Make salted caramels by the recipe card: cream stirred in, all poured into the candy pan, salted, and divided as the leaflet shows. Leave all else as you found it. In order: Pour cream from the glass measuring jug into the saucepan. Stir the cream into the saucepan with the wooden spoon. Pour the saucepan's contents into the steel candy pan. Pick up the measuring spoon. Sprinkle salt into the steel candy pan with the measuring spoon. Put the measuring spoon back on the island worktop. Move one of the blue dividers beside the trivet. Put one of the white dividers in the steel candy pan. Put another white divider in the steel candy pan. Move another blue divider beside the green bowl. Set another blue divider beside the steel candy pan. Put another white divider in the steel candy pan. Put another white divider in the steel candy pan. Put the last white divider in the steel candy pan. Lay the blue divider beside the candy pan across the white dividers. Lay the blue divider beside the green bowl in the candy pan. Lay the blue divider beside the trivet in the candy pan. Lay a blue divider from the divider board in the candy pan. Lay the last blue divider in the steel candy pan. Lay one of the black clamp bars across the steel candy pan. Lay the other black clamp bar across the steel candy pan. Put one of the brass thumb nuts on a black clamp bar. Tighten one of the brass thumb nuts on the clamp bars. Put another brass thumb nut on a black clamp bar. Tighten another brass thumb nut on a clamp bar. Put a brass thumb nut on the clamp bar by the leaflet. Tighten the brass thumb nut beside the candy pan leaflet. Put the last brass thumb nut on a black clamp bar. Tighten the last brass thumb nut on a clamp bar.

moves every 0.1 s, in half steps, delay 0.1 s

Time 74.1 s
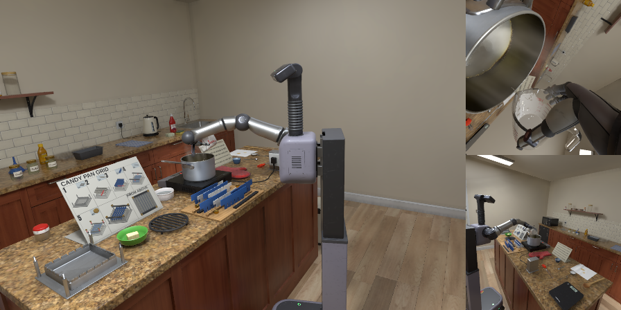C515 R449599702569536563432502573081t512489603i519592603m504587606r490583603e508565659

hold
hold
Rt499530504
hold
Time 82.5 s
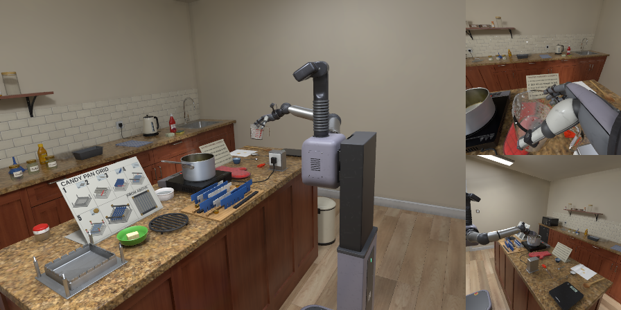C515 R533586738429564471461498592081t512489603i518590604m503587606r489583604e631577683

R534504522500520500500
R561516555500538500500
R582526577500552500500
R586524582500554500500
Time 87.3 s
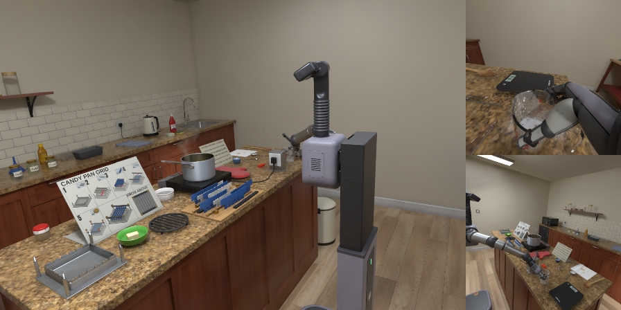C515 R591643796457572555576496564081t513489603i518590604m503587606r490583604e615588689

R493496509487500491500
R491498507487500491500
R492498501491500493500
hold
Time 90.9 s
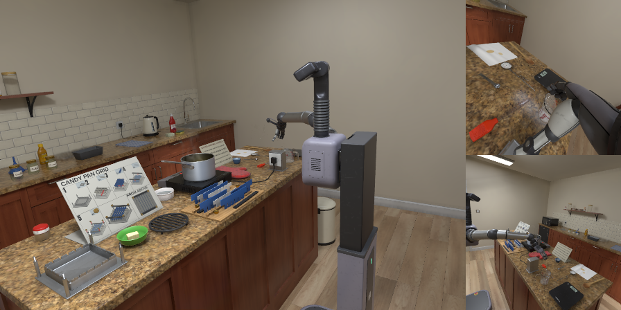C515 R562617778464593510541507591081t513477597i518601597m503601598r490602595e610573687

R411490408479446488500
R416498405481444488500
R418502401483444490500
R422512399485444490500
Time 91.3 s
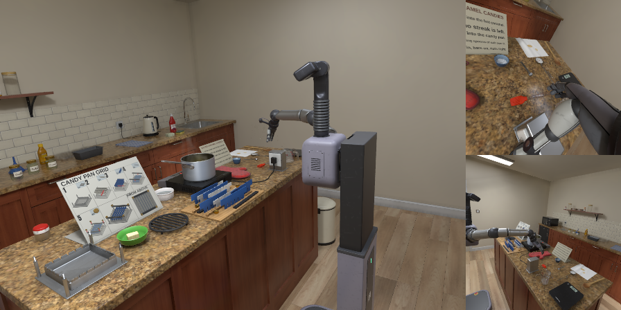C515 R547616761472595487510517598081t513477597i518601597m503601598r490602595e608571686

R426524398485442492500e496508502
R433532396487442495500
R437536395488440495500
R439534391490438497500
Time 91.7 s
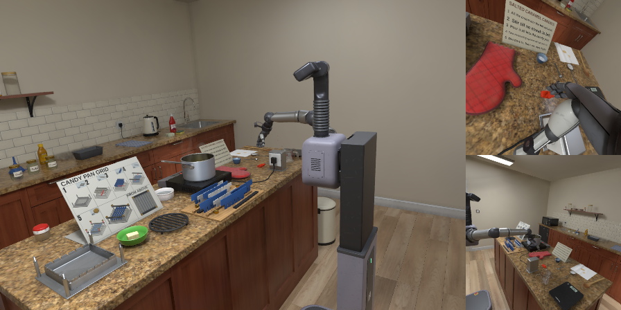C515 R534620742485594471476525594081t513477597i518601597m503601598r490602595e607571686

R442534387490436497500
R446530386492436499500
R452526384494434499500
R456520383496432502500e492514503
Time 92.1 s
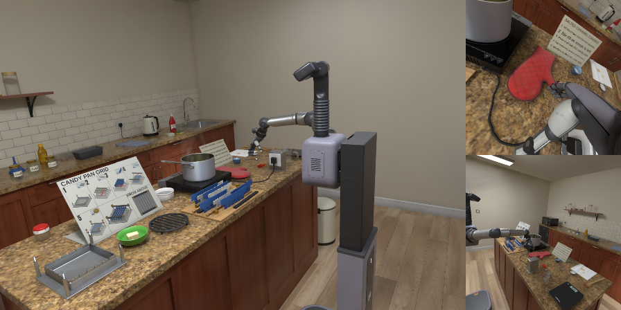C515 R524627722500593463442530576081t513477597i518601597m503601598r490602595e605572687

R462516381496430504500
R468512386497430508500
R474510389499430508500
R480508389499432510500
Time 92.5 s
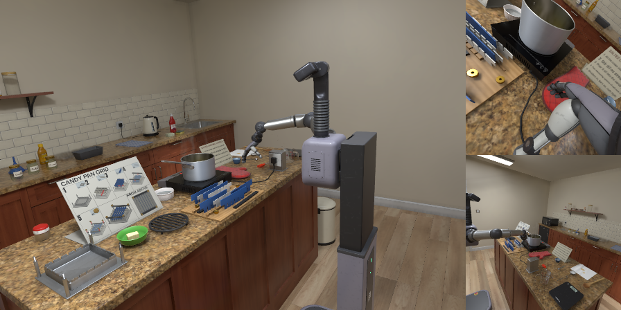C515 R518630701514592465415530543081t513477597i518601597m503601598r490602595e604574687

R485506392501432510500
R489502396502432514500
R494500401504432515500
R500498403504432517500e498514504
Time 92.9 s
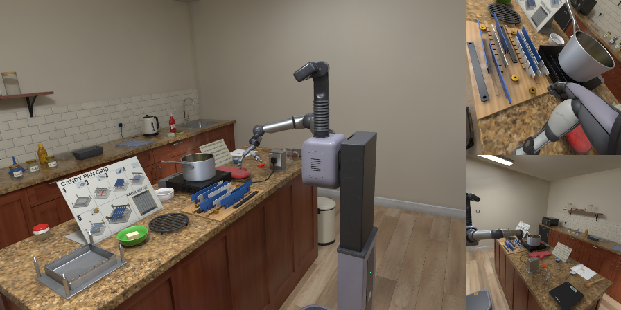C515 R515631682521594474403523503081t513477597i518601597m503601598r490602595e602574687

R504496406504432519500e500516504
R508496408506434521500e502516504
R511496413508434521500
R515496415508436521500
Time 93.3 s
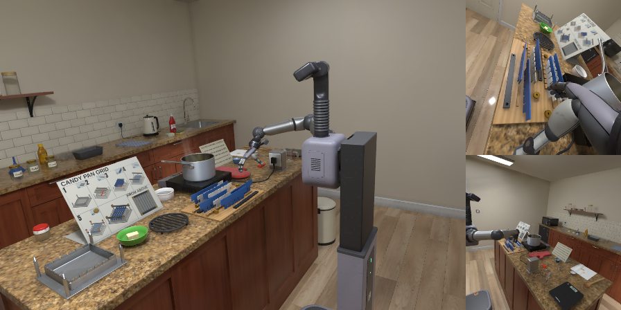C515 R516631666518597486408512463081t513477597i518601597m503601598r490602595e602577688

R519496420508436523500
R522496422507436525500
R526496426509436527500
R522496442508448521500
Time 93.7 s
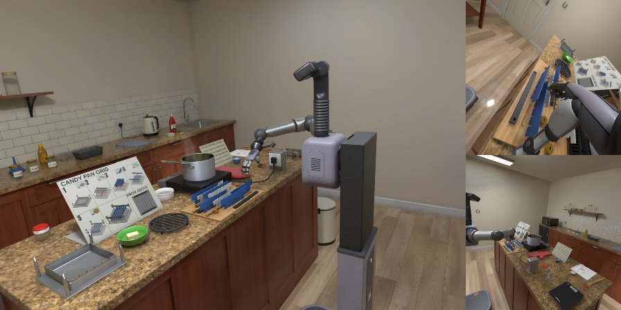C515 R519630652507600497429503430081t513477597i518601597m503601598r490602595e602578688

R514498465505470513500
R503500486502488504500
hold
hold
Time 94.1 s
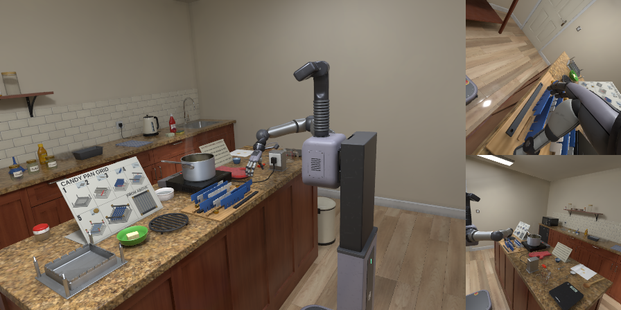C515 R521630647499600500443500418081t513477597i518601597m503601598r490602595e603579688

hold
hold
hold
hold
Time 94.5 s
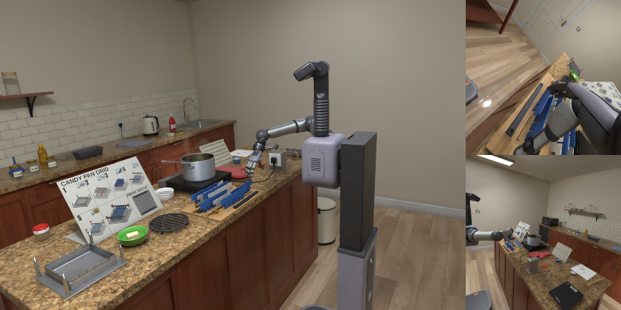C515 R521630647500600500443500418081t513477597i518601597m503601598r490602595e603579688

R500500500
hold
hold
hold
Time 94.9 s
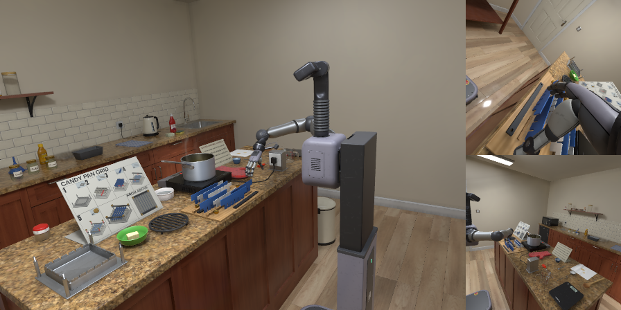C515 R521630647500600500443500418081t513477597i518601597m503601598r490602595e603579688

hold
Rt500501500i500499501r500498500
Rt500505503i501495504m501497502r499484504
Rt500509505i502492506m501492505r500447495
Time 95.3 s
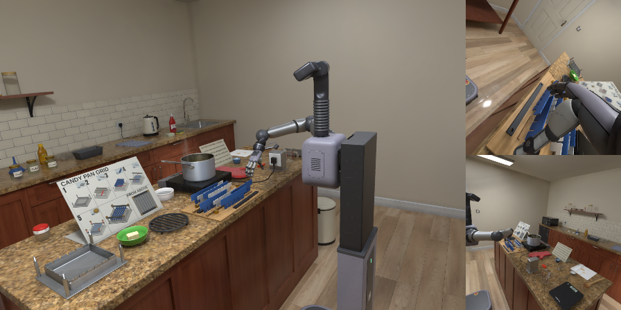C515 R521630647500600500443500418081t513478597i518601597m503601598r490600595e603579688

Rt500510506i502490506m502490506r502437472
Rt502508504i501492504m501491505r503455458
hold
Rt500502501m500498501
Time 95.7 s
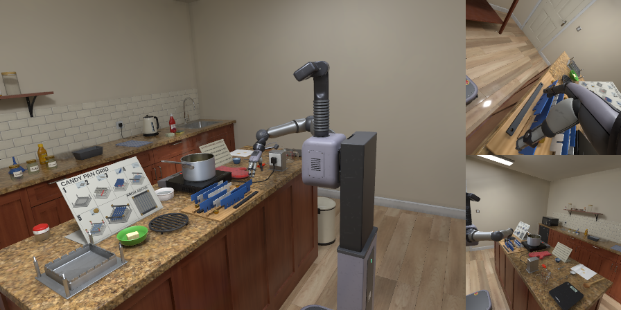C515 R521630647500600500443500418081t514488603i520590604m505591605r491535564e603579688

Rr500500495
hold
B499497501
B497492504
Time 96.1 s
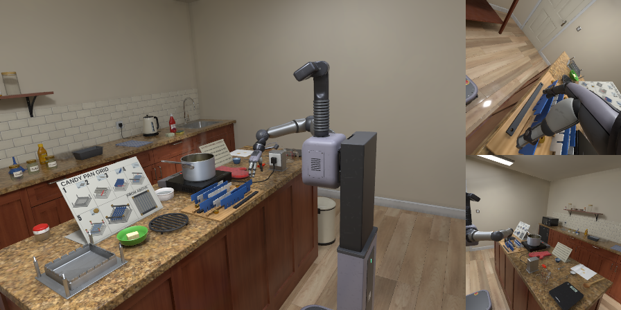C515 R521630647500600500443500418081t513489603i520589604m505590605r492534556e603579688

B495486507
B494481510
B492475513
B490469516
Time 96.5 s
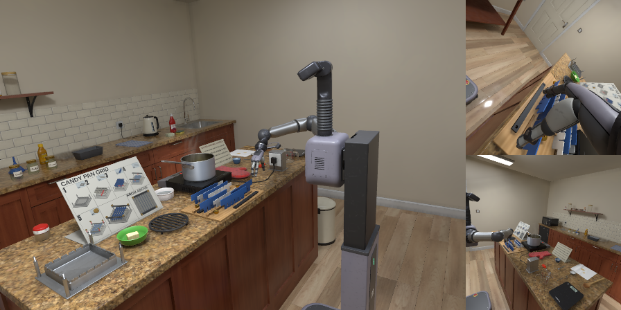C515 R525630649500600500445500416081t513489603i520589604m505590605r492534556e605579692

B488464518
B487460520
B486455523
R500498498 B485450525
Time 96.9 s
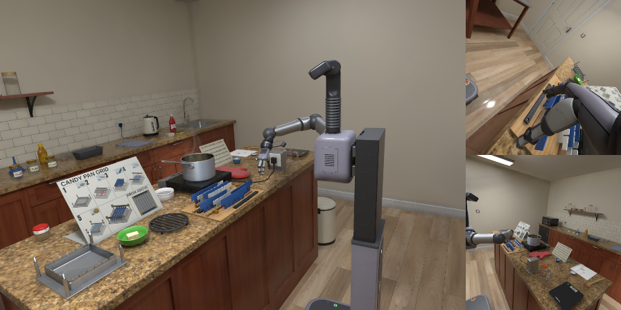C515 R535630656500600500450500413081t513489603i520589604m505590605r492534556e612579702

B483446527
B482443529
B482440531
B481437532
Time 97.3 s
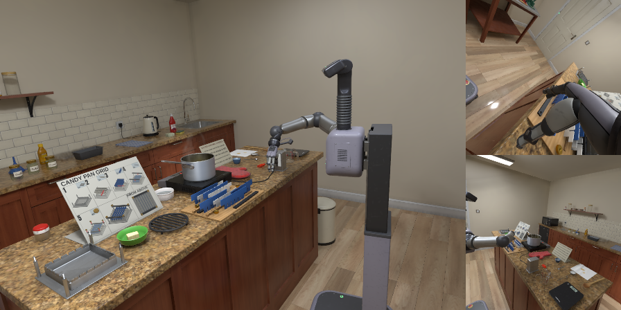C515 R548630666500600500458500409081t513489603i520589604m505590605r492534556e620579718

B480435533
B479433534
B479431535
B479430536
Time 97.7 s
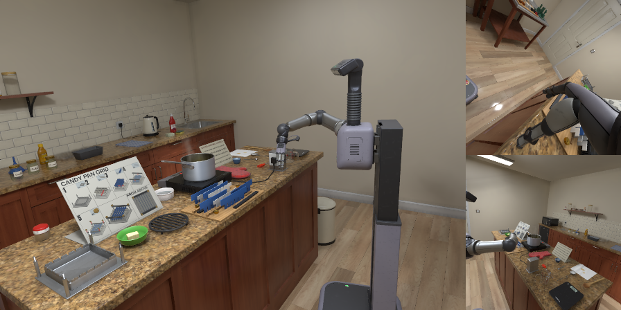C515 R562630679500600500467500406081t513489603i520589604m505590605r492534556e629579738

B479429536
B479429536
B479430536
B479431535
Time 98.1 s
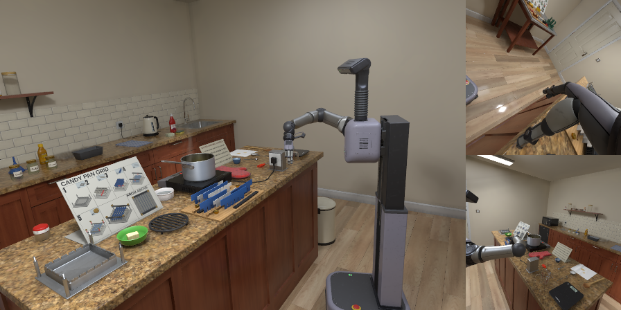C515 R575630695500600500478500403081t513489603i520589604m505590605r492534556e635579761

B479432534
B480434533
B480437532
B481440531
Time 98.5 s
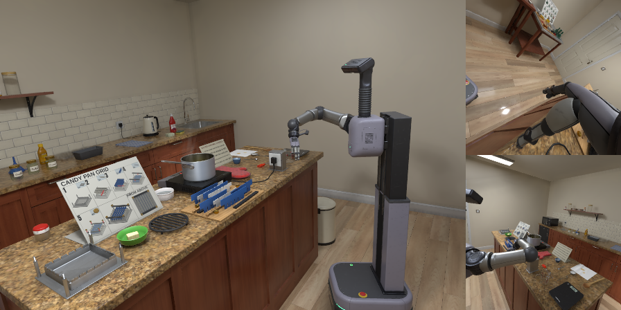C515 R587630712500600500488500401081t513489603i520589604m505590605r492534556e640579783

B482443529
B484446527
B485450526
B486454524
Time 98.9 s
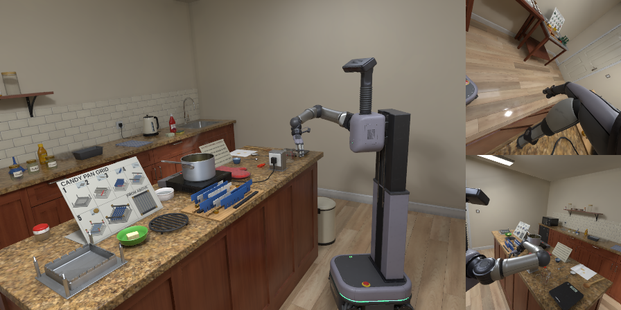C515 R595630727500600500496500400081t513489603i520589604m505590605r492534556e642579803

B487459521
B488464518
B490470515
B491475513
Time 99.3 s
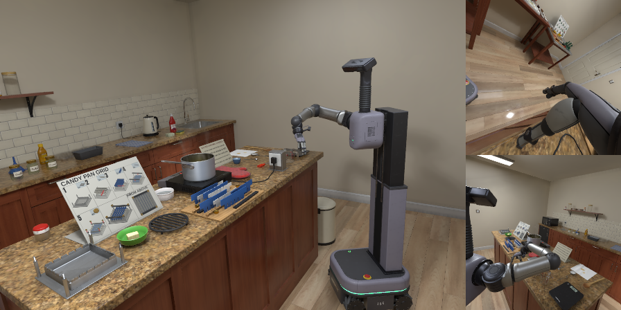C515 R600630737500600500502500400081t513489603i520589604m505590605r492534556e642579817

B493480510
B495485508
B497491505
hold
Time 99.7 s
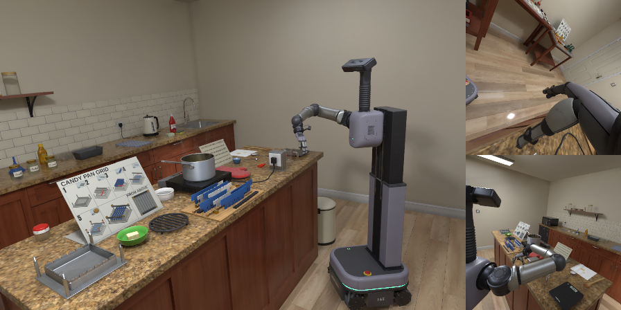C515 R602630742500600500505500400081t513489603i520589604m505590605r492534556e641579824

B497498501
B493496504
B488492507
B483488510
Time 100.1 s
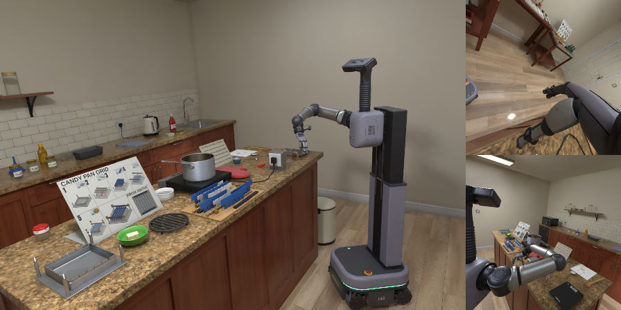C515 R604630742500600500506500400081t513489603i520589604m505590605r492534556e642579825

B477484513
B473481516
B469478519
B465475521
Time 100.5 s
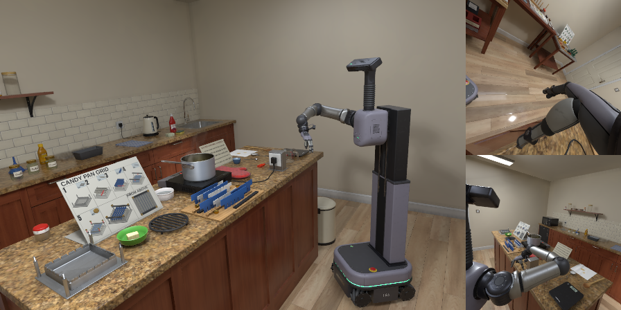C515 R613630746500600500510500401081t513489603i520589604m505590605r492534556e648579830

B460473523
B457470525
B454468527
B451465529
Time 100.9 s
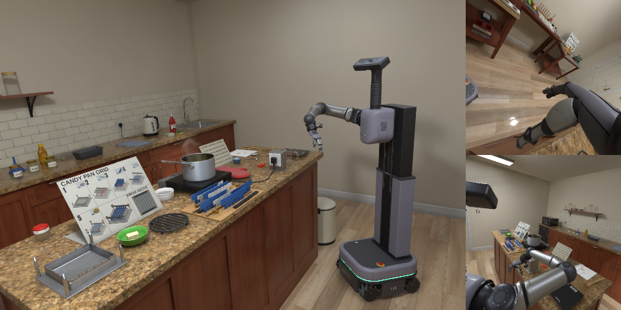C515 R630630753500600500518500402081t513489603i520589604m505590605r492534556e657579839

B448463531
B446461532
B444460533
B442459534
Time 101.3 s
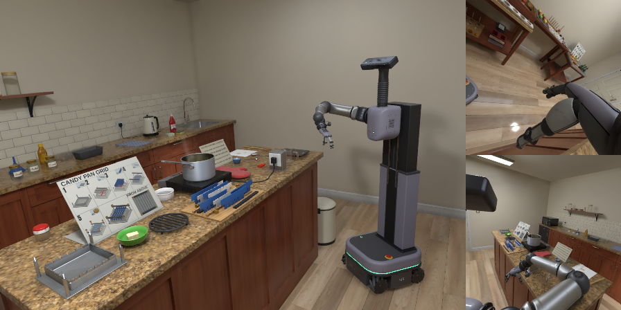C515 R650630764500600500527500404081t513489603i520589604m505590605r492534556e669579851

B441458535
B441457536
B440457536
B440457536
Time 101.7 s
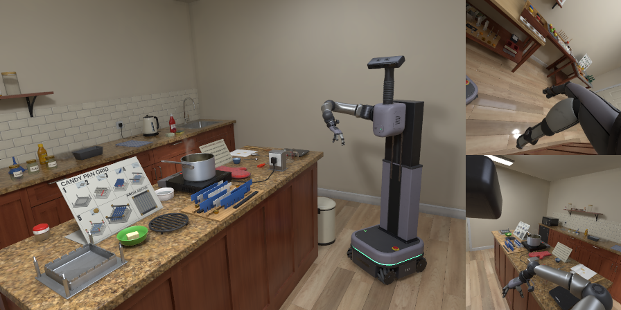C515 R671630778500600500537500407081t513489603i520589604m505590605r492534556e681579867

B441458535
B442458534
B443459534
B444460533
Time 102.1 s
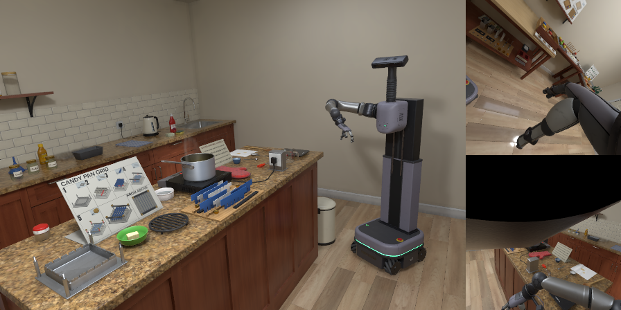C515 R691630794500600500547500412081t513489603i520589604m505590605r492534556e691579884

B446462532
B448464531
B451466529
B455468527
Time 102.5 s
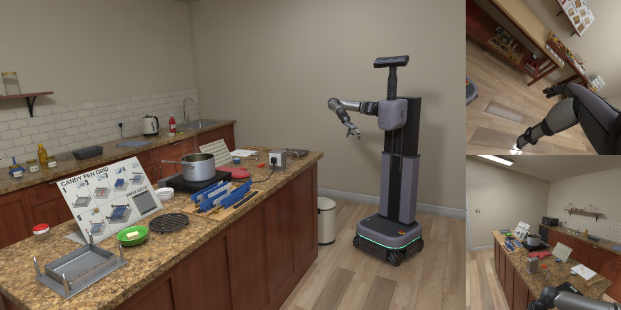C515 R707630811500600500555500416081t513489603i520589604m505590605r492534556e699579900

B458470525
B462473523
B466476520
B470479517
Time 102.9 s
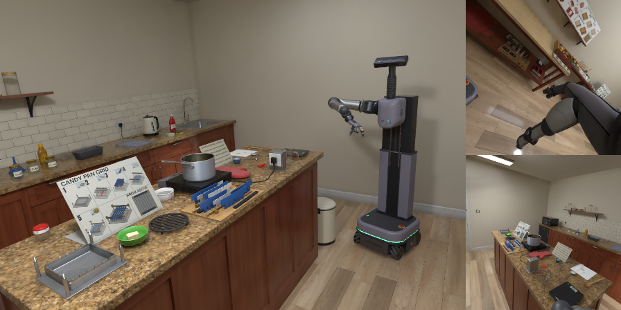C515 R718630825500600500561500421081t513489603i520589604m505590605r492534556e704579913

B474482515
B478486513
B483489510
B489492507
